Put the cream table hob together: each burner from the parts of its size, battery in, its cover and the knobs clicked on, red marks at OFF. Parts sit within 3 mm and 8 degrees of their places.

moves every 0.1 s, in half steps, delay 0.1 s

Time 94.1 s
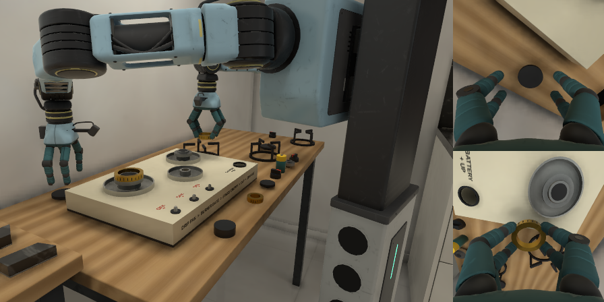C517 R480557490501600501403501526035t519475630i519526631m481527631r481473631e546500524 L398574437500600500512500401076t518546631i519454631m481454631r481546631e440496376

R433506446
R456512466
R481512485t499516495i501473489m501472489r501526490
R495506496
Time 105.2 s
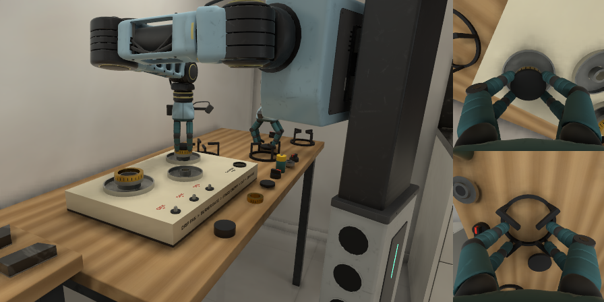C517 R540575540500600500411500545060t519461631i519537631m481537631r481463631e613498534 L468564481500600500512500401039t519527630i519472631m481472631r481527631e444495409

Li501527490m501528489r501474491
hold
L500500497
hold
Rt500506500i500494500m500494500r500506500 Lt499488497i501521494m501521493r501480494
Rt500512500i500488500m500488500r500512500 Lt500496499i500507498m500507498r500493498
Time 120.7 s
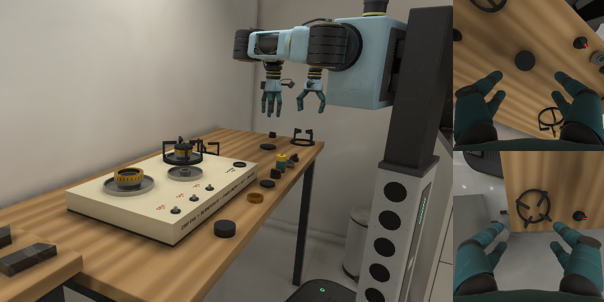C517 R596550603500600500412500547076t518454631i519546631m481545631r481454631e672492593 L546550569500600500513500401080t518548631i519452631m481452631r481548631e515489499

L500512497
L504530499
L507556502
L507576502
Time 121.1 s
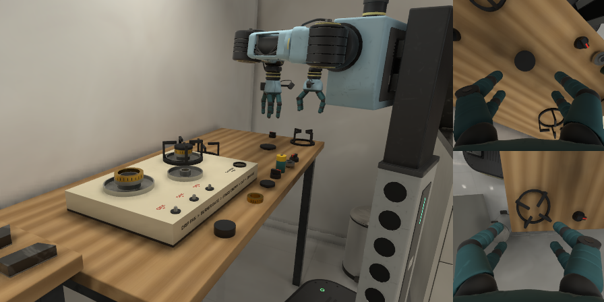C517 R596550603500600500412500547076t518454631i519546631m481545631r481454631e672492593 L546553569500600500513500401080t518548631i519452631m481452631r481548631e516492499

L505588504
L507588502502502499500
L506574501
L504554499
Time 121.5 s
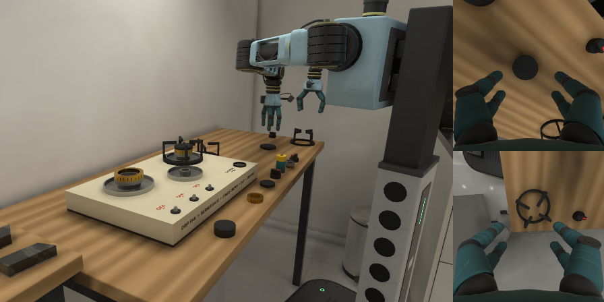C517 R596550603500600500412500547076t518454631i519546631m481545631r481454631e672492593 L547568570500600499512499401080t518548631i519452631m481452631r481548631e519500500

L502530499
L500512497
hold
hold
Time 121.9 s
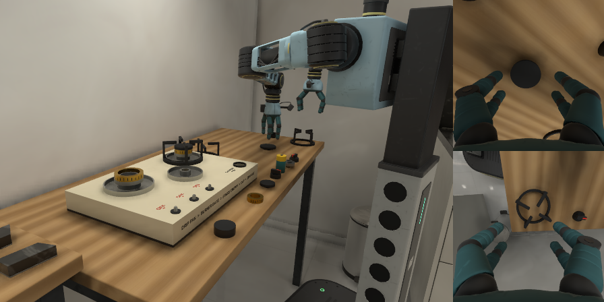C517 R596550603500600500412500547076t518454631i519546631m481545631r481454631e672492593 L548574570500600500512500401080t518548631i519452631m481452631r481548631e520502501

hold
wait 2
L497512500t500496500i500504500m500504500r500496500e508500507
L495526504t500490500i500514500m500514500r500486500
L494546505501498502500t500496500i500506500m500505500r500495500
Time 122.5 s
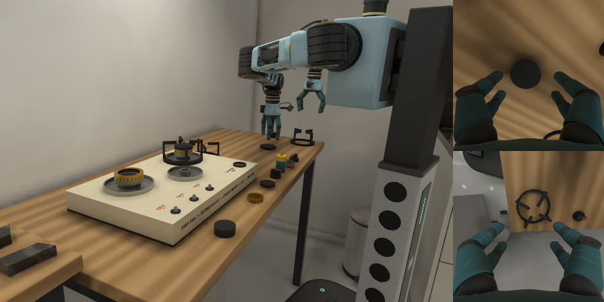C517 R596550603500600500412500547076t518454631i519546631m481545631r481454631e672492593 L547575571500600500512500401071t518544631i519456631m481457631r481544631e520502501

L494556505t500488500i500517499m500517499r500483499
L497556502t500502500i500496500m500497500r500503500
L499544498
L500526497
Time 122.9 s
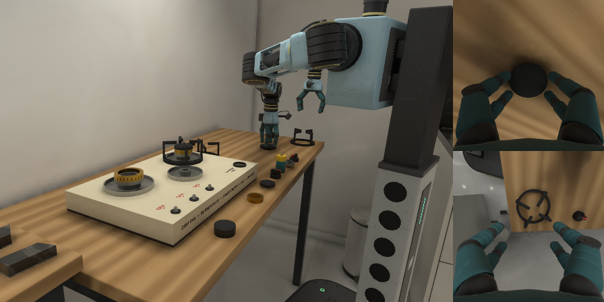C517 R596550603500600500412500547076t518454631i519546631m481545631r481454631e672492593 L546585572500600500513500401064t518541631i519461631m481461631r481539631e524507502

Li500496500
Lm500498500
L500500497
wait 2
Lt500487500i500512500m500512500r500488500
